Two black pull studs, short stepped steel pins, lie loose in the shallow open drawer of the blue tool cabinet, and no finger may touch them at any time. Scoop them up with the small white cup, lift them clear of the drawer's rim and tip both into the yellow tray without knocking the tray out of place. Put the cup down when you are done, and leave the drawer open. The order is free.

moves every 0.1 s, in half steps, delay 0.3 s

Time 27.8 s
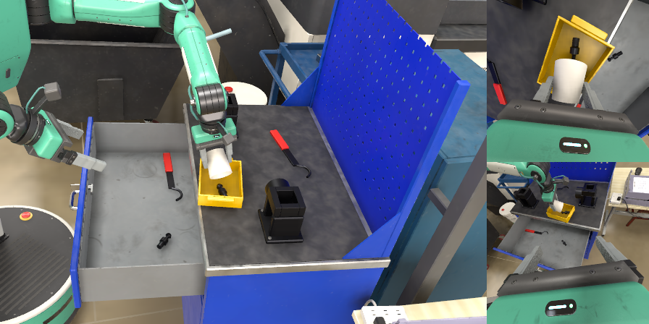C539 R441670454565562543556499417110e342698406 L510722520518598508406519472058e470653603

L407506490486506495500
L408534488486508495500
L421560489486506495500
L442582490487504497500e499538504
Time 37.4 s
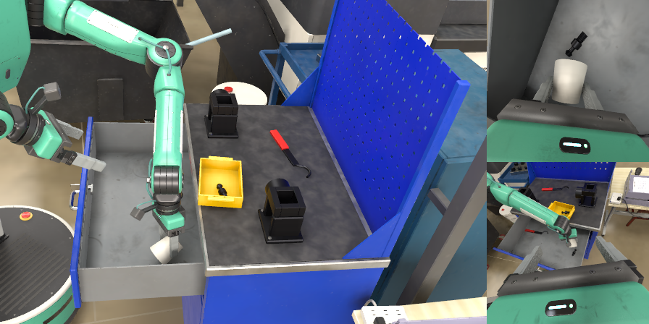C539 R441670454565562543556499417110e342698406 L483770480508598481455520587058e464676574

L499514469498532500500
L498508484498518500500
hold
hold
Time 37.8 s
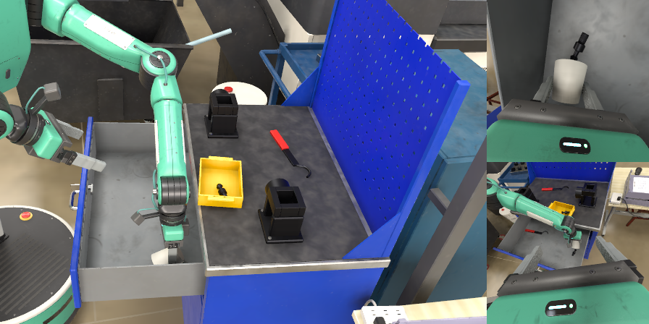C539 R441670454565562543556499417110e342698406 L485773472502598480482520596058e461680566

hold
hold
hold
L500498502
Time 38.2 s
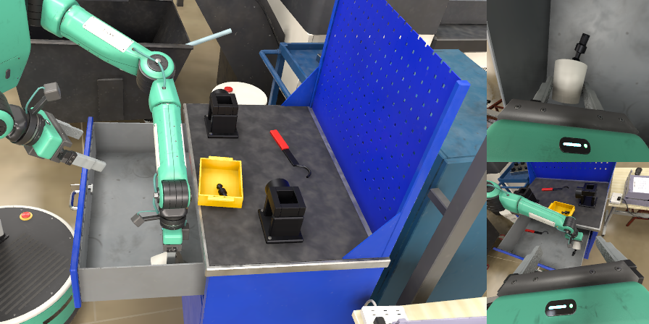C539 R441670454565562543556499417110e342698406 L485774471501598480486520597058e460682564

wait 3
L486506503501504504500
L474514502500506508500
L461510501499508511500
L451506502497510513500
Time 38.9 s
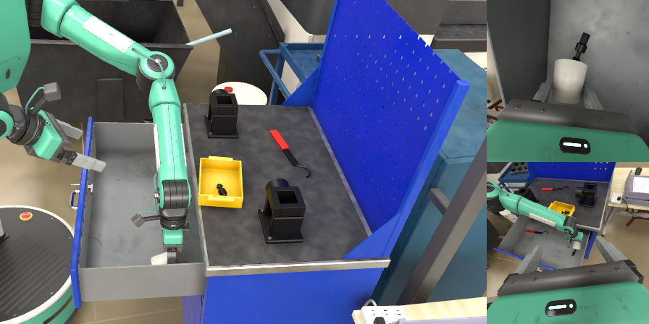C539 R441670454565562543556499417110e342698406 L485774471501598480486520597058e460682564

L447506501498512515500
L447506503498512517500
L467506502499508511500
L488504503
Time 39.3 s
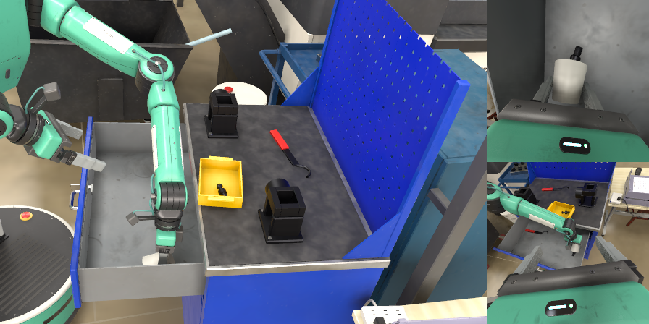C539 R441670454565562543556499417110e342698406 L477776471493597479491521597058e459684565

hold
hold
L489502513500498502500
L479502522500496502500
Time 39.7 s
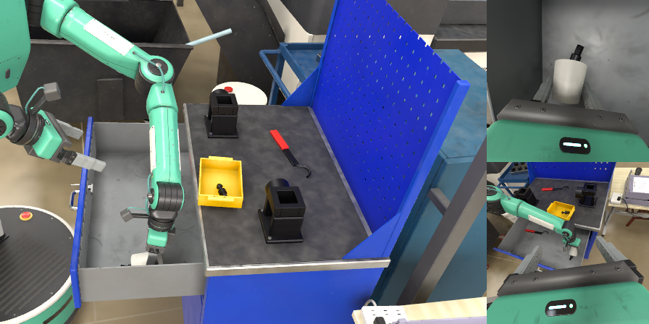C539 R441670454565562543556499417110e342698406 L471776471484596478495521598058e459687566

L472502519
L470502512
L468502504
L469502499e499496494
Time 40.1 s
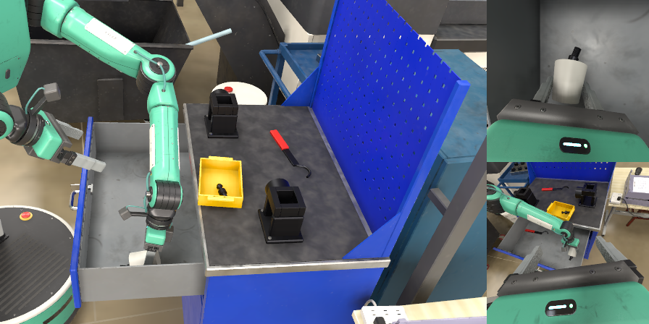C539 R441670454565562543556499417110e342698406 L468776473483596478493522597058e460686569

L477502499
hold
hold
hold
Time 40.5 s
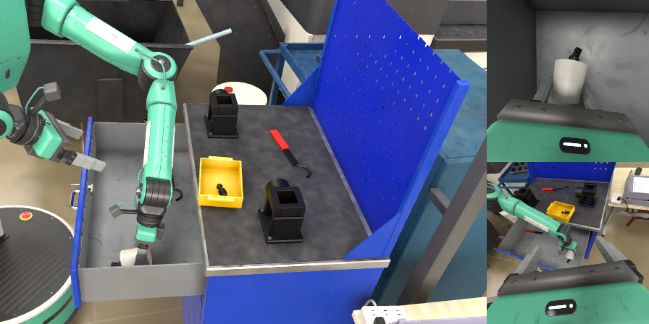C539 R441670454565562543556499417110e342698406 L462776474483596478493521597058e461685570

L494502510
L492502516500500502500
L490500519
L488500517
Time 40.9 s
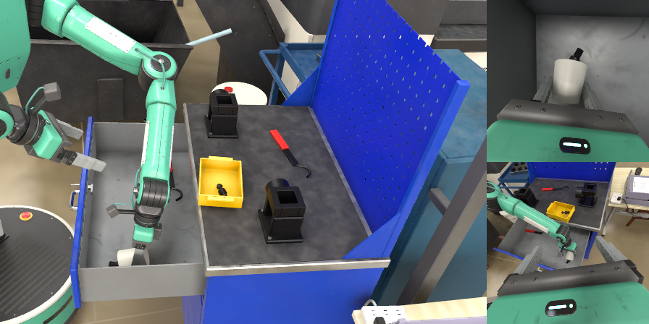C539 R441670454565562543556499417110e342698406 L461776473483596478493521597058e461685570

L487500515
L487500514
hold
L497500505
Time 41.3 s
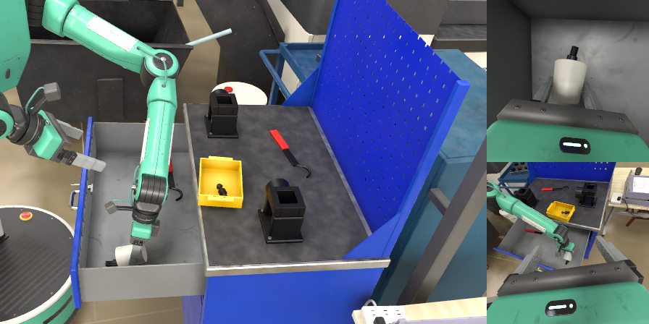C539 R441670454565562543556499417110e342698406 L459776477482596478493521597058e462685573

hold
hold
L484500502
L467500500500500502500
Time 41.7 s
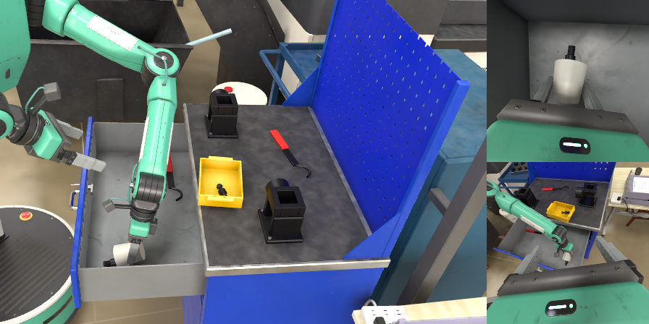C539 R441670454565562543556499417110e342698406 L458776478482596478493521597058e462684575

L458502498499500506500
L458504498499500511500
L456506496497500519500
L454508497496500526500
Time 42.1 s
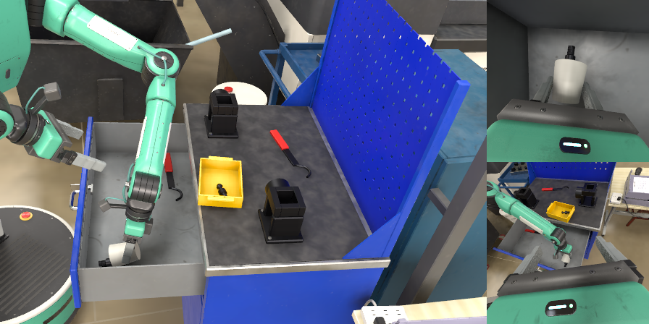C539 R441670454565562543556499417110e342698406 L453776478481596478492521597058e462685575

L456508496495500528500
L460506496495500530500
L477494498496500532500
L498480500494500532500
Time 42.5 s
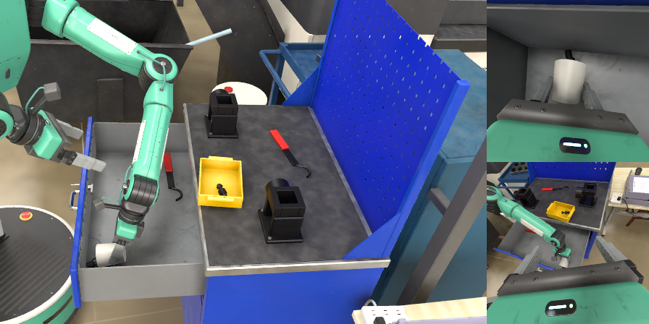C539 R441670454565562543556499417110e342698406 L444778477466591475489522597058e461689576

L512466505492498533500
L519460510493494531500
L529456524496480517500
L535454535499468504500
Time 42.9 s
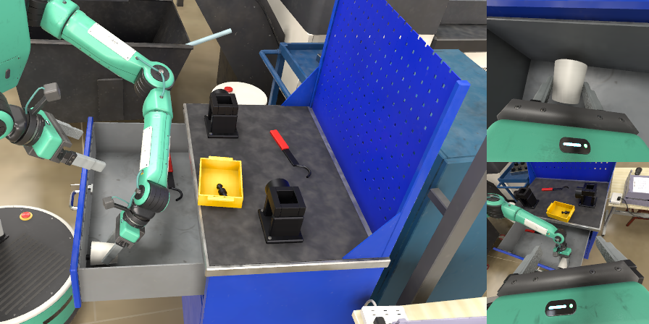C539 R441670454565562543556499417110e342698406 L441776476445579472483522596057e458697577

L539452542500464500500
L539452542500464500500e519466578
L539454540502464500500
L539454540502464500500
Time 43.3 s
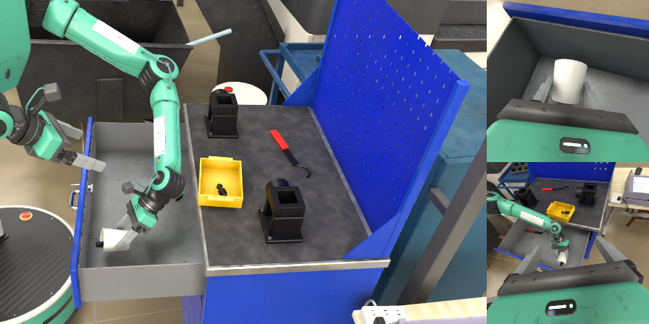C539 R441670454565562543556499417110e342698406 L448766482443572460464522591057e460697588

L539454540500462500500
L541452541500462498500
L539452542500464498500
L539452540500464500500
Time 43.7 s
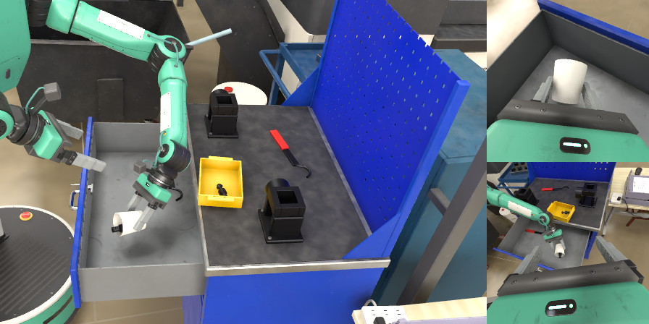C539 R441670454565562543556499417110e342698406 L457757491457573447441522577057e464689605

L539456540502464500500
L541454541502462500500
L539454542500464500500e495454547
L541452541500464500500
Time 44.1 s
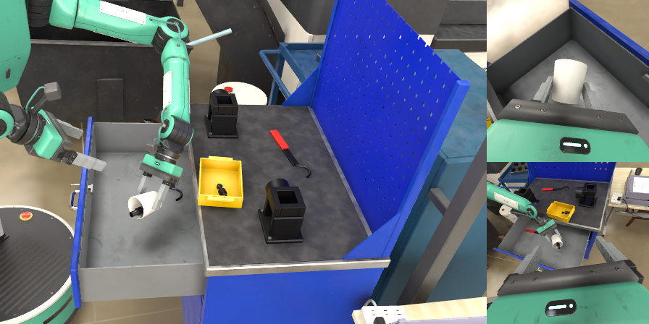C539 R441670455565562543556499417110e342698406 L466746499475573437421522557057e464680620

L541454541500462500500
L541454541502462500500
L542454543502462500500
L542456543502462500500
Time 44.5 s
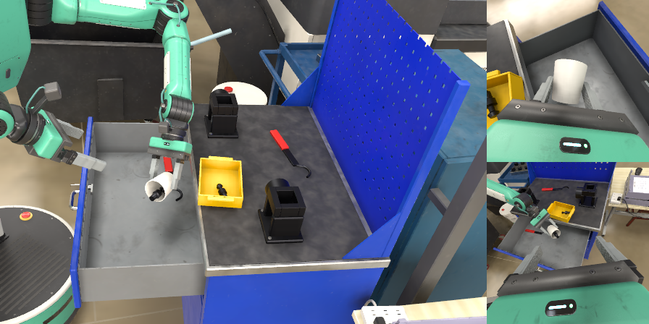C539 R441669455565562543556499417110e342698406 L476736508493573432408522533057e463669632

L544460543502464500500
L545462542502464500500
L550464543502462500500
L550470545502462500500
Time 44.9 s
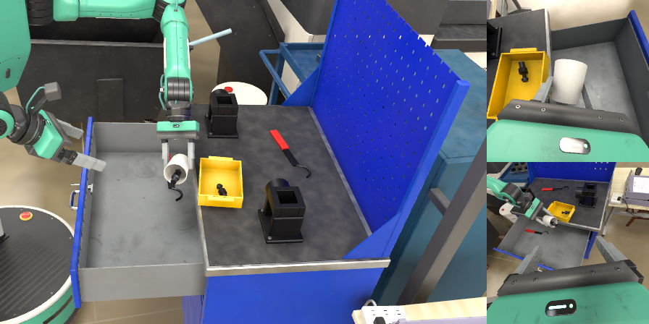C539 R441670455565562543556499417110e342698406 L485727518513574434403522506057e460663641

L552482545502462501500e493490514
L554490544504464501500e499492502
L554498542509466502500e503496495
L546506536511470501500e507498488
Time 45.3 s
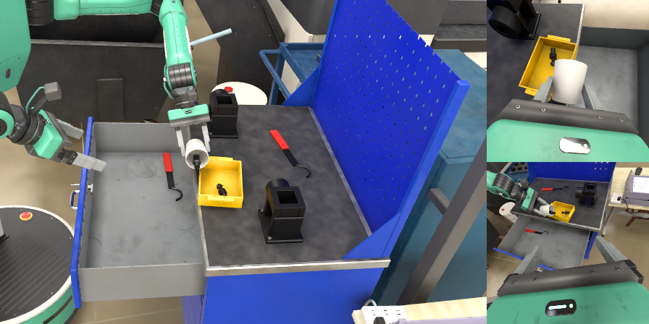C539 R441670455565562543556499417110e342698406 L497720528531575441405522478057e457661648

L523504519506484501500
L506498507
hold
hold
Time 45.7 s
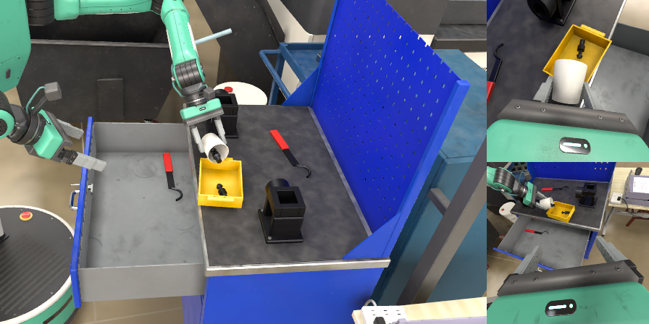C539 R441670455565562543556499417110e342698406 L508721536542579455412522458057e457659648

hold
hold
L496498499
L495498497
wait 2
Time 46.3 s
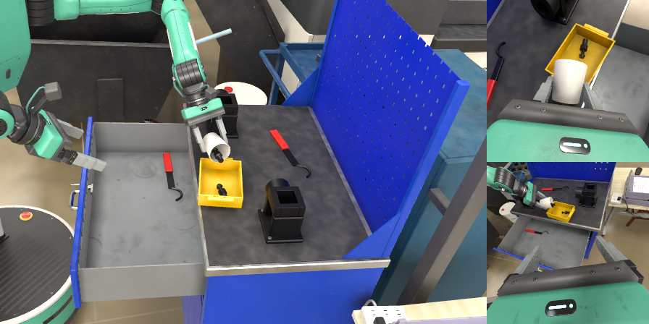C539 R441670455565562543556499417110e342698406 L508721536542579455412522458057e457659648

hold
L499504494514500507500
L499508488528500512500
L500508484530500513500
L501506487530500513500
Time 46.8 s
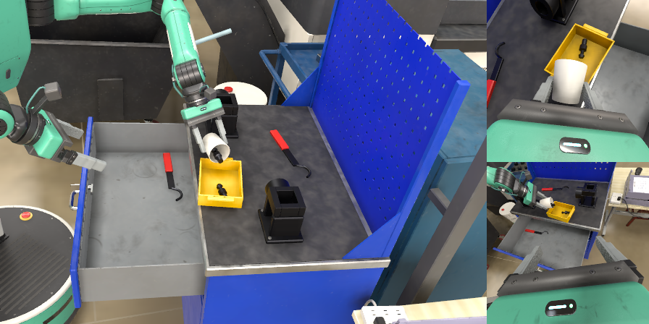C539 R441670455565562543556499417110e342698406 L508721536542579455412523458057e457659648

L500502490530500513500
L500500492528500512500
L502498491525500510500
L502496491523500511500
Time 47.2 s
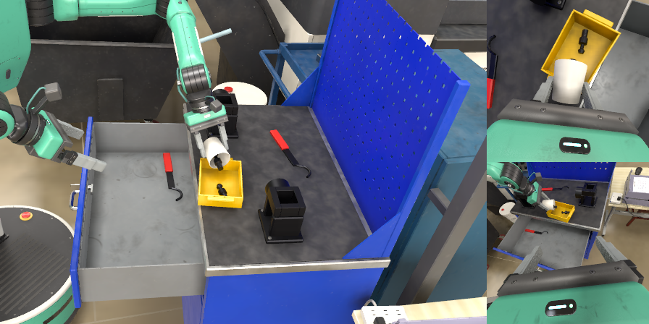C539 R442670454565562543556499417110e342698406 L509723533533590474410522463057e463656635

L501496494525500510500
L501494494525500510500
L502492493525500510500
L501490496523500511500
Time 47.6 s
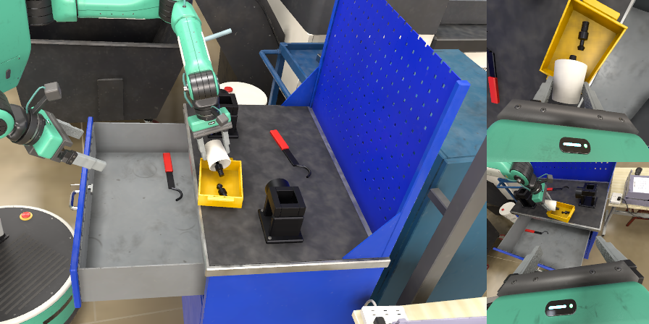C539 R441670455565562543556499417110e342698406 L509724531525597492408521467057e467654623

L496482501516500508500
L490470509509500504500
L472466513499498502500
L451468512486496503500e494486541
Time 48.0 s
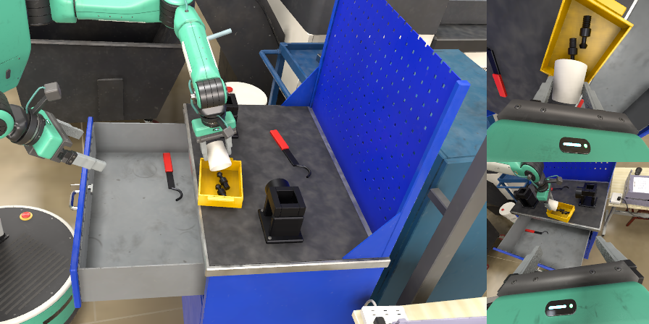C539 R441670454565562543556499417110e342698406 L510723530517598511406519471057e469652610

L426486510477496506500
L409506506469494508500
L408534504467494508500
L415556505467496510500
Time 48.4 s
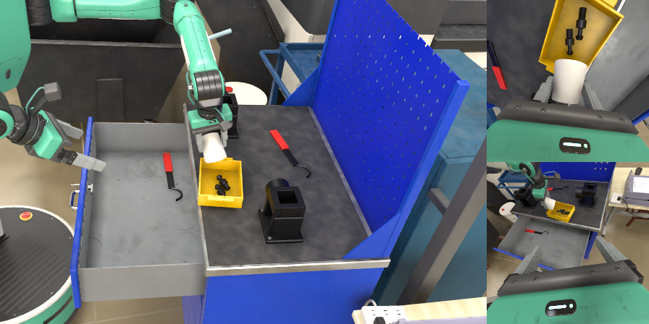C539 R441670454565562543556499417110e342698406 L504717532514598511406516470057e469648614

L429572505472498505500
L442580506477500498500
L448586505478502493500e483542533
L452588506480502493500e484540529
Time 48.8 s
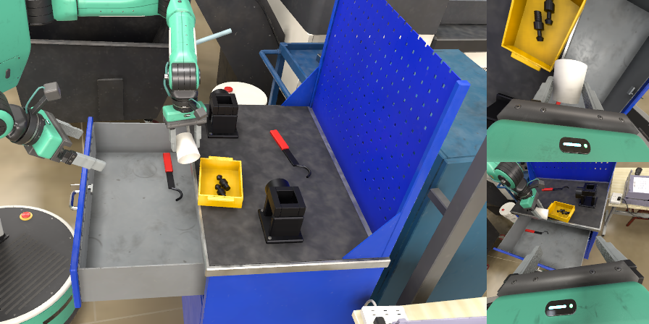C539 R441669455565562543556499417110e342698406 L485723533508599488407503464057e465655630

L454590507482502492500e485544522
L456588505482502492500
L458588504480502493500
L456590507480502493500
